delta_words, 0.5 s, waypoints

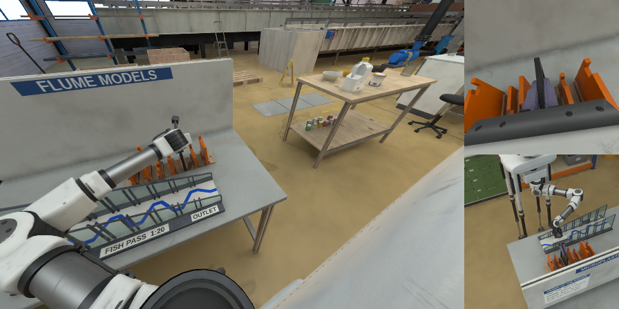R -252 437 567, -31 60 74, 92 -1 39, 11. Base. Camera 590, 0 67 74, 100 0 0

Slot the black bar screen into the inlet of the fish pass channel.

R left 7 up 90 near 8 tipaway 0 close 11
